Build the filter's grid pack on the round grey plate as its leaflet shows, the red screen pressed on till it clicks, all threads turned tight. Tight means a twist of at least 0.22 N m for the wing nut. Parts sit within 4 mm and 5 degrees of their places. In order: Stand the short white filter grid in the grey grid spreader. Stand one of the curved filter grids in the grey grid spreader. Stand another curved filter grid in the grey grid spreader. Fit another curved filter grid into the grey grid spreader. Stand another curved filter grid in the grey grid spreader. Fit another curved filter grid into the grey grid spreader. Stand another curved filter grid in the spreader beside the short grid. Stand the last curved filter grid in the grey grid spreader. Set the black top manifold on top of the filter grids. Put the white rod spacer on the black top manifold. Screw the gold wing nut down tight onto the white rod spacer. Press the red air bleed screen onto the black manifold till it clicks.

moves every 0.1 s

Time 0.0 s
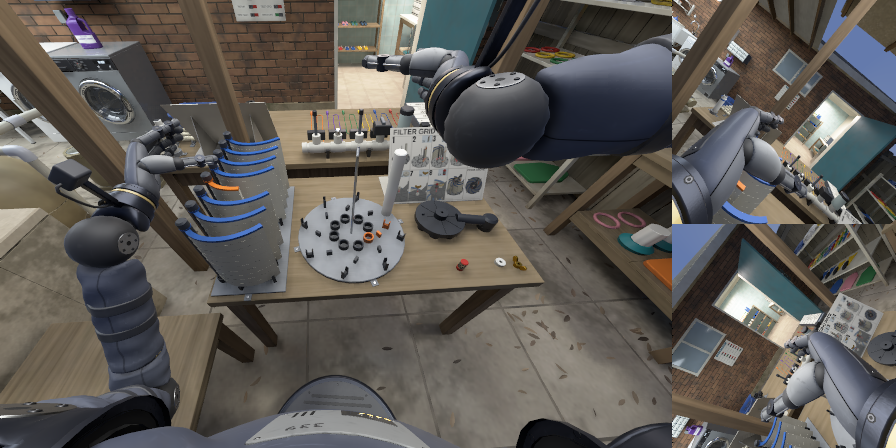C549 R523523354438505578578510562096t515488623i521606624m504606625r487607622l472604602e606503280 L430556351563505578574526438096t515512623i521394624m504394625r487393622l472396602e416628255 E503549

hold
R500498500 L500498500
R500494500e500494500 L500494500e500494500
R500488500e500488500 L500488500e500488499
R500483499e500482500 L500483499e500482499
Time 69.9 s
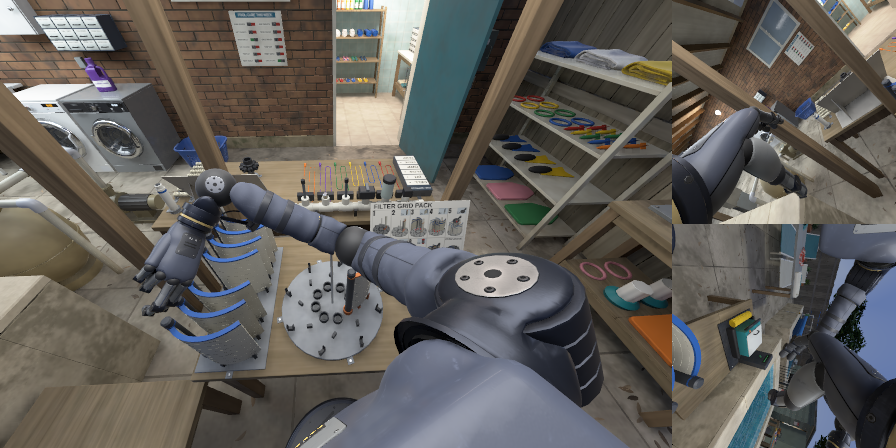C546 R415597303425562476530500405052t515515624i523580625m507584625r490540566l479539559e509600332 L332577318471587541511545411096t515512623i521394624m504394625r487393622l472396602e377580212 E460546

R495502495504507483500i500495500m500488500
R494509495503506483500t500502500i500495500m500495500
R494514494503506483500t500502500m500495500
R494520495503507483500t501513497i500492499m500494498r500500499l500500499
R493525495502507483500t500501500i500499500m500498500r500500501l500500501
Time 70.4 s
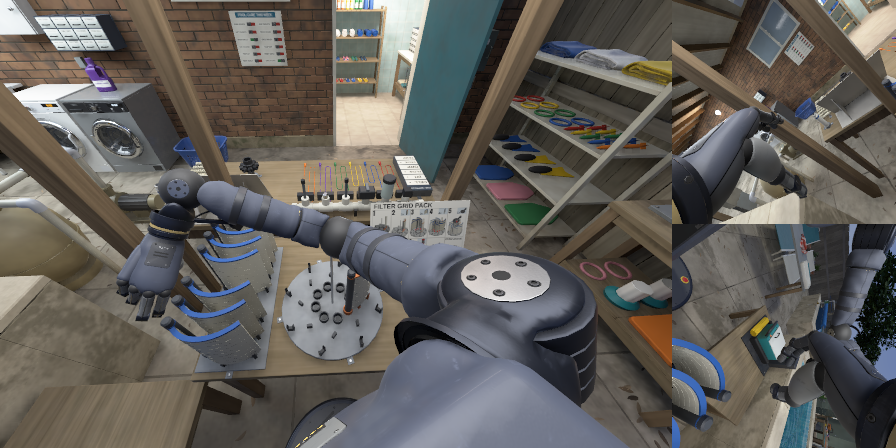C546 R413604300447584489518499402032t515524624i523571625m506571625r490540566l479539559e501594332 L332577318471587541511545411096t515512623i521394624m504394625r487393622l472396602e377580212 E460546

R494529495501507482500t501516496i499492498m499492498r500500499l500500499
R494532495502507482500t500494501i500502500m500501501r500500501l500500501
R493533496502507483500m500502501
R493533496502507483500i501505501
R494533495502507483500
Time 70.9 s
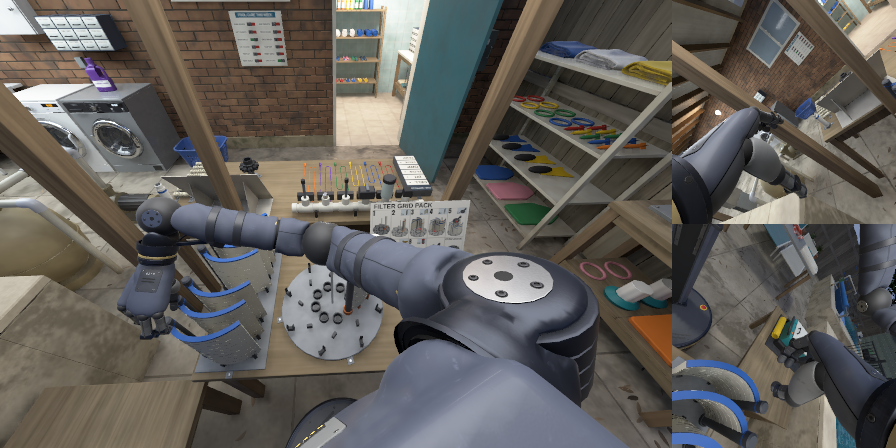C546 R410620299473596496506497400031t515525624i523570625m506570625r490540566l479539560e492593326 L332577318471587541511545411096t515512623i521394624m504394625r487393622l472396602e377580212 E460546

R494534495502506483500e481492488
R494540496501505486500e482488491
R495544498501505489500e485489492
R498538499e490494494
R500526500500501498500e496498496
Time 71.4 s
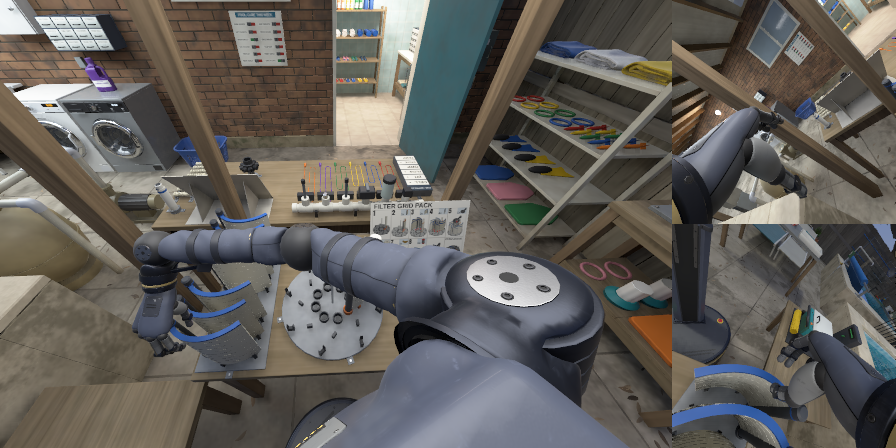C546 R408643297500600500495500400034t515522624i524571625m506571625r490540566l479539560e484588321 L332577318471587541511545411096t515512623i521394624m504394625r487393622l472396602e377580212 E460546

R501513500500500500500e499499499
hold
hold
hold
hold
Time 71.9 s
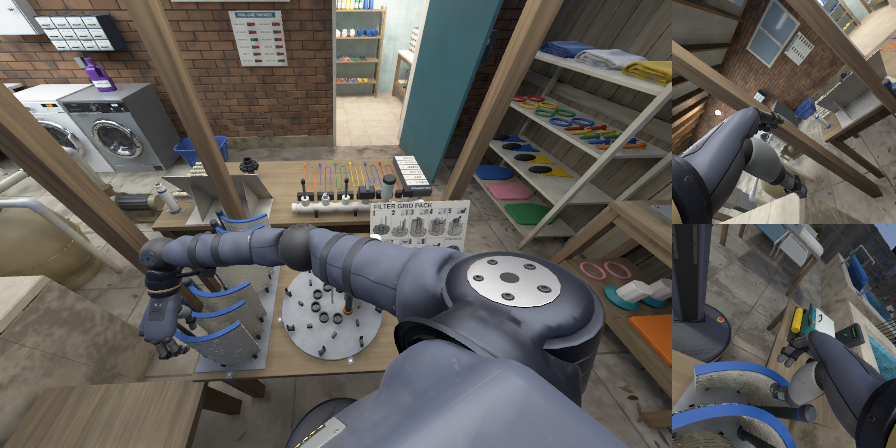C546 R408646297500600500495500400034t515522624i524571625m506571625r490540566l479539560e483588321 L332577318471587541511545411096t515512623i521394624m504394625r487393622l472396602e377580212 E460546

R499506500t500505500i500496500m500495500
R499512500e498498498
R500516499t500505500i500496500m500495500e497497499
R500516500t500504500i500496500m500495500e497498497
R500514500t500503500i500496500m500495500e498500496
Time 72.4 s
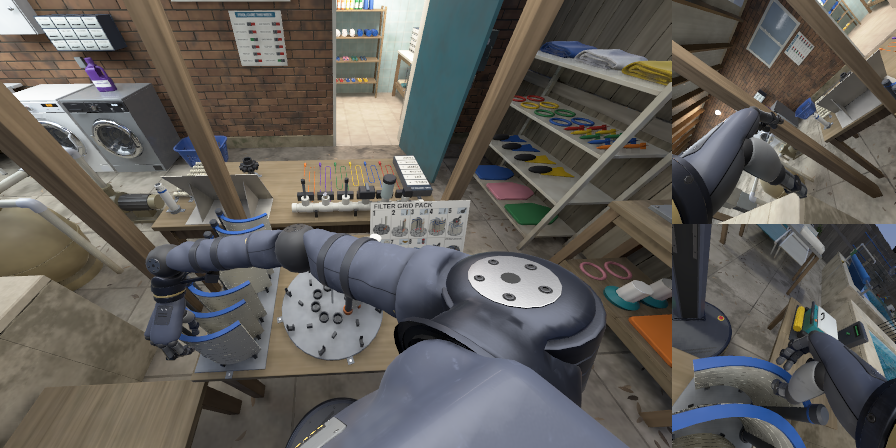C546 R408653297500600500495500400021t516529624i524566625m506564626r490540566l479539560e482587319 L332577318471587541511545411096t515512623i521394624m504394625r487393622l472396602e377580212 E460546

R500511500t500503500i500496500m500495500
R500507500t499503500i500496500m500494500 L501500500
Rt499504500i500496500m500495500
R500501500t500504500i500496500m500494500
Rt500504500i500495500m500494500
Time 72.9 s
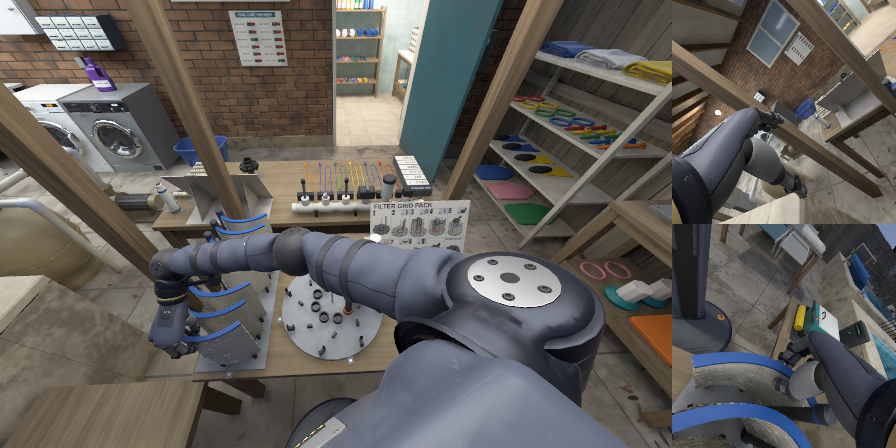C546 R408656297500600500495500400010t515533624i524559625m506557626r490540566l479539560e481588318 L332577318471587541511545411096t515512623i521394624m504394625r487393622l472396602e377580212 E460546

Rt500499500i500495500m500499499
R501500500i500495500
Rt501512497i499496499m499493497r500500499l500500499
Rt504536484i497486493m499482491r500500497l500500498
Rt506545475i495481489m498478487l501500497
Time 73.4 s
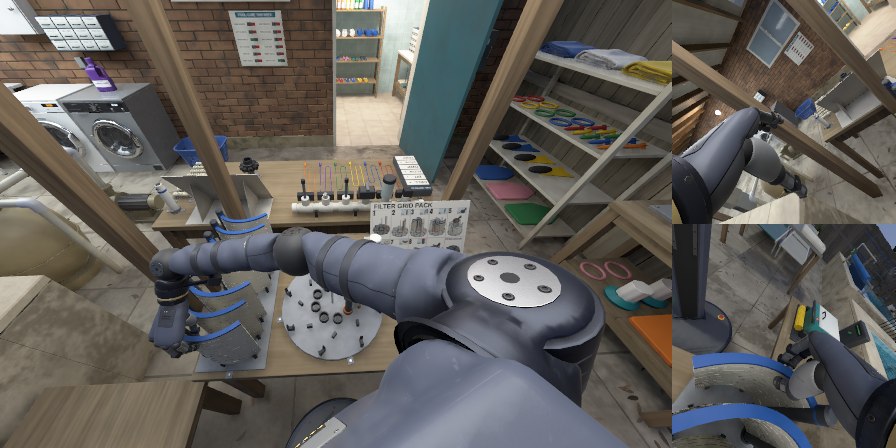C546 R408656297500600500495500400006t515534624i524556625m505555625r490540565l478539559e481588318 L332577318471587541511545411096t515512623i521394624m504394625r487393622l472396602e377580212 E460546

R500499500t506542476i495480490r500500497
R500497500i494481491m500478487r500500497l501501497
R500491500t507546471i491479489m498476484r500500497
R500482500t507547469i494476487m497474483r500500497l500500498
R500470500t508549466i496474486m497473482r500500497l500500498
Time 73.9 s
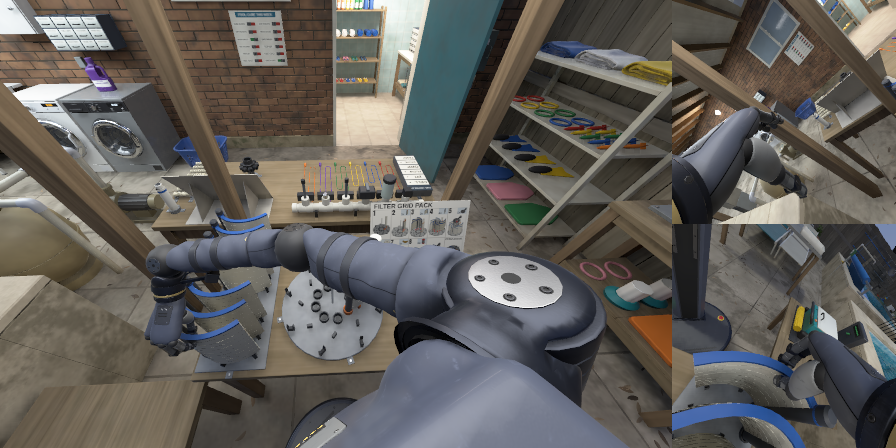C546 R408651297500600500495500400005t516536624i523556625m506554625r490540560l479540555e482587319 L332577318471587541511545411096t515512623i521394624m504394625r487393622l472396602e377580212 E460546

R501461500t509552461i494472484m497471479l500500498e505480517
R501454500r500501497l500501498e504472519
R501450500l500501498e504471517
R500448499e502475512
R500447499r499501499l500501499e501477509
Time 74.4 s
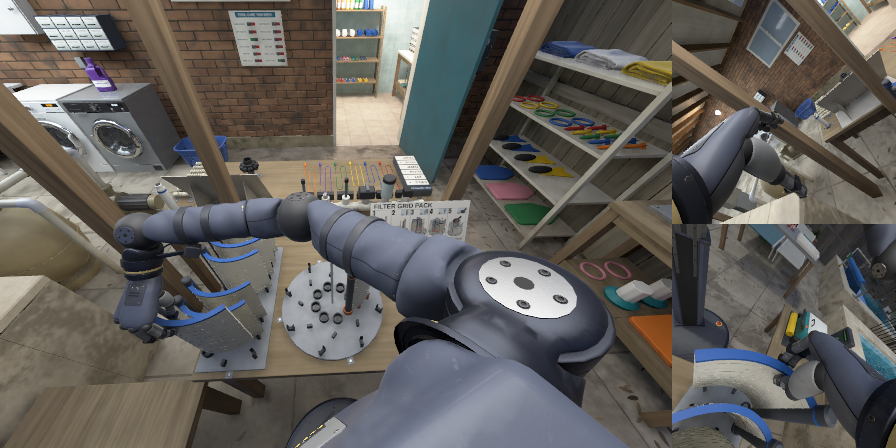C546 R408625297500600500495500400004t516536624i524556625m506554625r491541557l479541552e483574328 L332577318471587541511545411096t515512623i521394624m504394625r487393622l472396602e377580212 E460546

R500448500e501474508
R500448500e500473506
R501448500t508551462m497470479r500502499e499474504
R501448500e498475502
R500451500e498475500
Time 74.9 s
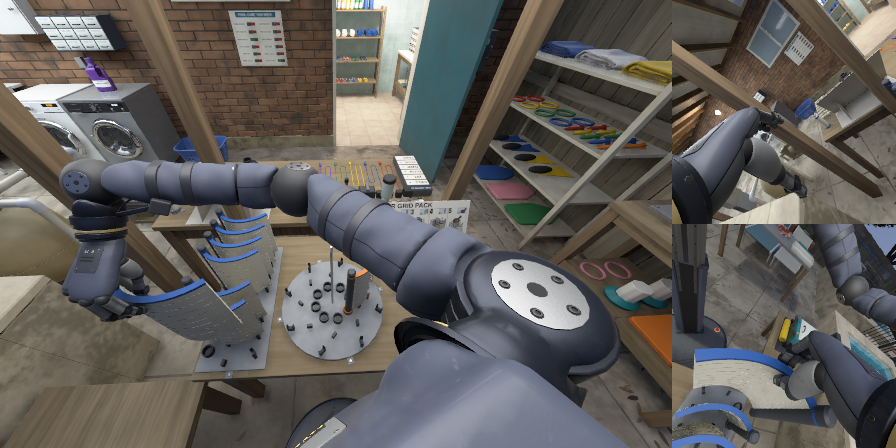C546 R408597297500600500495500400004t516536624i524556625m506554625r490543556l478542551e483561331 L332577318471587541511545411096t515512623i521394624m504394625r487393622l472396602e377580212 E460546

R500455499e498475499
R500465499
R500477500
R500488500
hold
